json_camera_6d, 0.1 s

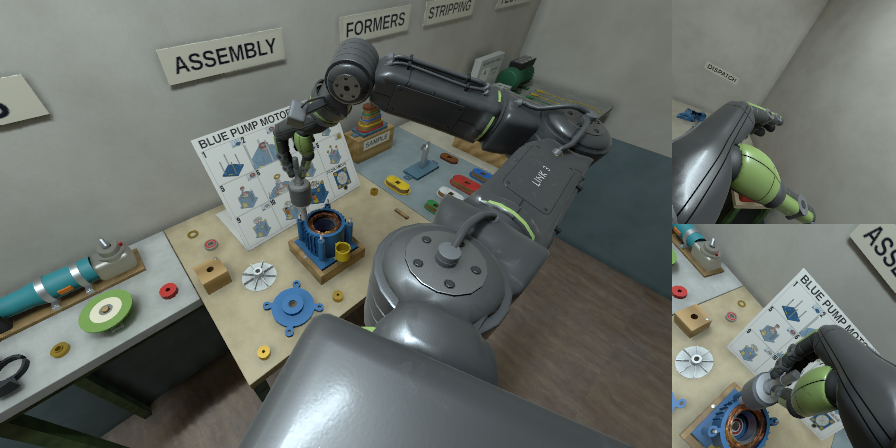R -75 -104 571, -1 70 71, -83 -41 38, 4, tips 15 37 124, 24 56 126, 5 57 125, -10 43 56, -22 41 51. L -516 159 -136, -75 -35 56, 66 -29 70, 96, tips 15 12 123, 21 -106 124, 4 -106 125, -13 -107 122, -28 -104 102. Base. Head -65 45. Camera 1428, 0 -70 -71
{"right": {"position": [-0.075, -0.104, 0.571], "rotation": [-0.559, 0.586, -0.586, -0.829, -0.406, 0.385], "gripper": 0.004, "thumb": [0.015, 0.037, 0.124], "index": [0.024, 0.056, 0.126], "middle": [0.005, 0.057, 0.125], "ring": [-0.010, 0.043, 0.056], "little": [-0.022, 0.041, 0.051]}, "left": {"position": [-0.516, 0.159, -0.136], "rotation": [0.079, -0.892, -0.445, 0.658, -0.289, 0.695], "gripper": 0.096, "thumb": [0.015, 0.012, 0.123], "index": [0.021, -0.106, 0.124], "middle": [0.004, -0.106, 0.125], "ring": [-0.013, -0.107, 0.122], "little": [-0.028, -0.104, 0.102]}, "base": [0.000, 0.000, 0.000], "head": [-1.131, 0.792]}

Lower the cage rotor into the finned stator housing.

{"right": {"position": [-0.040, -0.114, 0.576], "rotation": [-0.652, 0.540, -0.533, -0.759, -0.471, 0.450], "gripper": 0.000, "thumb": [0.017, 0.056, 0.117], "index": [0.021, 0.045, 0.121], "middle": [0.005, 0.048, 0.120], "ring": [-0.010, 0.044, 0.055], "little": [-0.021, 0.041, 0.051]}, "left": {"position": [-0.516, 0.160, -0.136], "rotation": [0.078, -0.891, -0.446, 0.658, -0.291, 0.695], "gripper": 0.096, "thumb": [0.015, 0.012, 0.123], "index": [0.021, -0.106, 0.124], "middle": [0.004, -0.106, 0.125], "ring": [-0.013, -0.107, 0.122], "little": [-0.028, -0.104, 0.102]}, "base": [0.000, 0.000, 0.000], "head": [-1.131, 0.792]}
